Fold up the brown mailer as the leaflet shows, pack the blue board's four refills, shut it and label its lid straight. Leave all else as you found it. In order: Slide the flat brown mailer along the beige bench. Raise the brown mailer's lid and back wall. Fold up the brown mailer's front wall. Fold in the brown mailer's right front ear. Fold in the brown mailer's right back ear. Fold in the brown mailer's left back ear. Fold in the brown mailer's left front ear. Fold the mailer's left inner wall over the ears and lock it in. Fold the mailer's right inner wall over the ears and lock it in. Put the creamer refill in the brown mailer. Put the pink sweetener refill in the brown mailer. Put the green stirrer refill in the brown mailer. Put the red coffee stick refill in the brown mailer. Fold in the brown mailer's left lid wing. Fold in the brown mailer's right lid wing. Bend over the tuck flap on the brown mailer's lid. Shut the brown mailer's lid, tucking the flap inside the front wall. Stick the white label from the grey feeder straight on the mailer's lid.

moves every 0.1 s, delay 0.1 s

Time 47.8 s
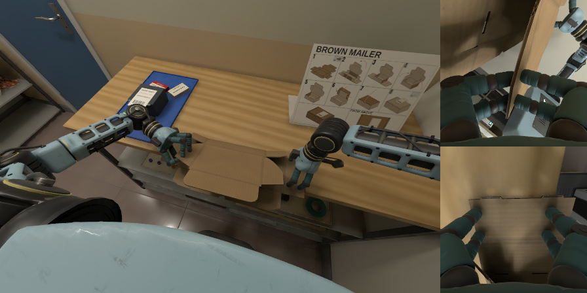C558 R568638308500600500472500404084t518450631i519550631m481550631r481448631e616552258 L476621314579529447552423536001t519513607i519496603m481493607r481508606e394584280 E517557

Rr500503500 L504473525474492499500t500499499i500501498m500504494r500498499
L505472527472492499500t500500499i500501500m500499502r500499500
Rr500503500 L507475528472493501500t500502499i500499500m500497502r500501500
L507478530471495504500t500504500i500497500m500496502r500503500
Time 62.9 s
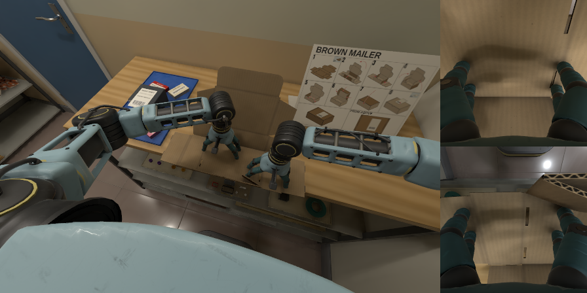C558 R542637304500600500404500527112t519434631i519566631m481566631r481434631e605560268 L502639333500600501404500527112t519566631i519434631m481434631r481565631e430581310 E517557

hold
R501501501
R508501504i500500499
R516501506i500499500
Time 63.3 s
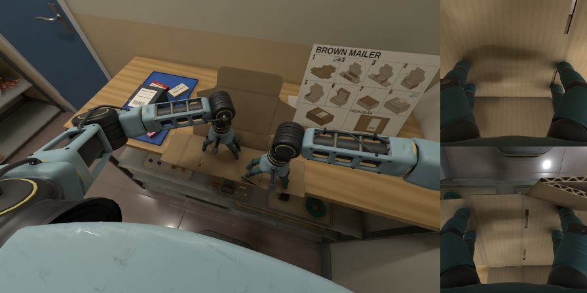C558 R542637304500600500404500527112t519434631i519568630m481566631r481434631e605560268 L502639333500600501404500527112t519566631i519434631m481434631r481566631e429581310 E517557

R528500503
R537500497i500499501
R543500493i500499501
R545500493e524491471 Li500510503
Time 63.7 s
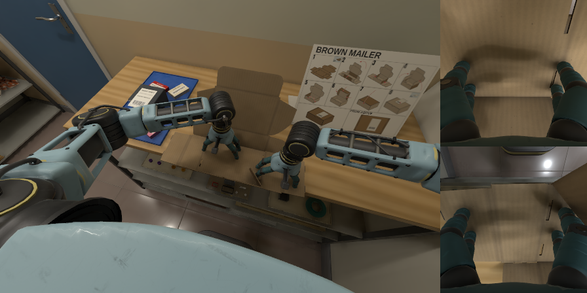C558 R552637304500600500404500527112t519434631i519567631m481566631r481434631e610559263 L502639333500600501404500527112t519566631i519434631m481434631r481566631e430581310 E517557

R545500498i500499500
R543499504500500500500
R538499514500500502500 Lr500493503
R533498525501500503500
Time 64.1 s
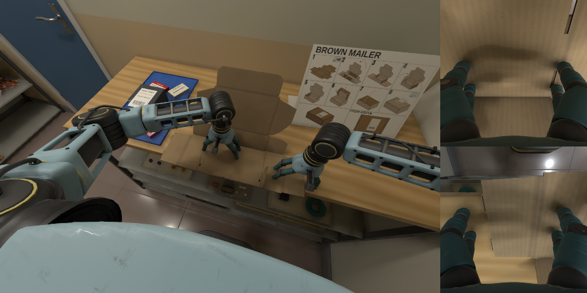C558 R568637304499600500404499527112t519434631i519566631m481566631r481434631e618557254 L502639333500600501404500527112t519566631i519434631m481434631r481566631e429581310 E517557

R528497534501500504500
R526497538501500504500 Lt499492504i500509504
R524497539501500504500
R522497540502500504500 Lm500505501
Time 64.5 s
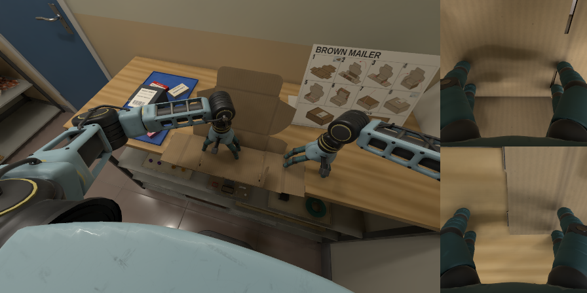C558 R579636316494600501404494527112t519434631i519566631m481566631r481434631e619557252 L502639333500600501404500527112t519566632i519434631m481434631r481566631e429581310 E517557

R518498542502500503500 Lr500493502
R512499543e482504524 Lt500492502
R498501539e478502527
R486501531
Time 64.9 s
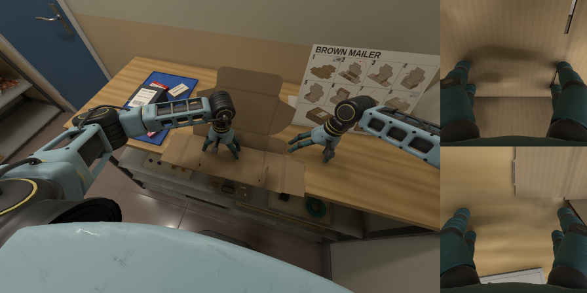C558 R585636331490599502404489527112t519434631i519566631m481566631r481434631e614559259 L502639333500600500404500527112t518566632i519434631m481435631r481566631e429581310 E517557

R477500514501500500500 Lt500493502
R473499497501500501500 Li500510503m500505502
R472498480
R473497470
